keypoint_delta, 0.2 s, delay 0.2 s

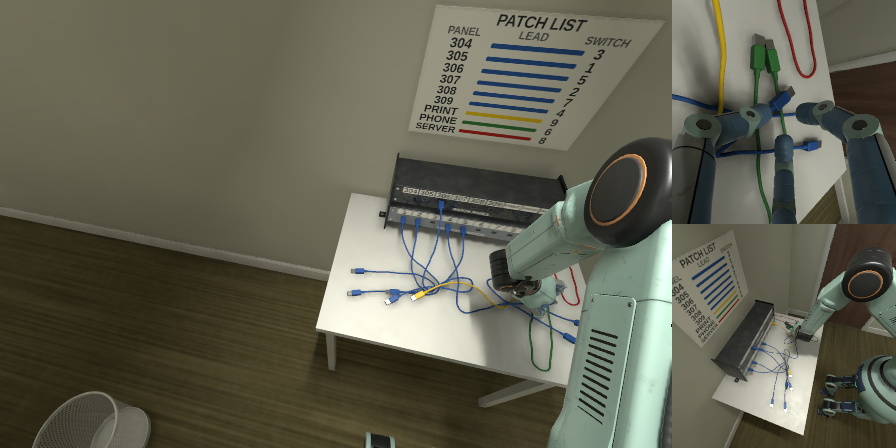R 530 697 315, 70 70 10, 46 -35 -81, 25, tips 0 -21 147, 18 10 147, -18 10 146. Base. Camera 758, 0 78 62, 100 0 0

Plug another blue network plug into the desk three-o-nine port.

R525521505504498490496501495t500500500i500500500m500500501 B500500500
